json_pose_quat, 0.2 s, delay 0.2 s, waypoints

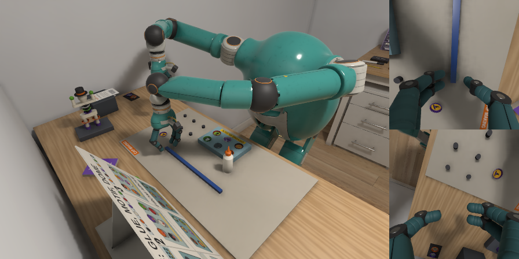R 423 -322 118, 0 0 -100, 90 44 0, 42, tips 0 -30 129, 12 29 130, -12 29 130. L 562 -115 36, 1 0 -100, 100 0 1, 34, tips 0 27 146, 12 -25 147, -12 -25 146. Base. Camera 880 442 557, -51 -63 -59, -75 66 -5
{"right": {"position": [0.423, -0.322, 0.118], "rotation": [0.002, -0.529, -0.848, 0.001], "gripper": 0.042, "thumb": [0.000, -0.030, 0.129], "index": [0.012, 0.029, 0.130], "middle": [-0.012, 0.029, 0.130]}, "left": {"position": [0.562, -0.115, 0.036], "rotation": [0.003, 0.709, 0.705, 0.001], "gripper": 0.034, "thumb": [0.000, 0.027, 0.146], "index": [0.012, -0.025, 0.147], "middle": [-0.012, -0.025, 0.146]}, "base": [0.000, 0.000, 0.000]}

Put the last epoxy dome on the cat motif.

{"right": {"position": [0.424, -0.321, 0.117], "thumb": [0.000, -0.030, 0.130], "middle": [-0.012, 0.028, 0.130]}, "left": {"position": [0.562, -0.115, 0.022], "thumb": [0.000, 0.027, 0.145]}}
